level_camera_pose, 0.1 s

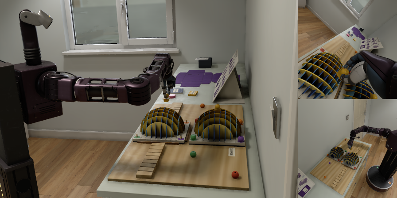R 51 458 1533, 0 100 0, 23 0 97, 16, tips 13 25 104, 18 54 105, 3 54 105, -8 32 49, -18 32 46. Base. Camera 683, -2 30 95, 100 6 0
R513615633500600500523500597016t500500500i500500500m500500500r500500500l500500500 B500500500

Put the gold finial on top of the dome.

R508617643500600500509500600002t500510497i500496499m500494499
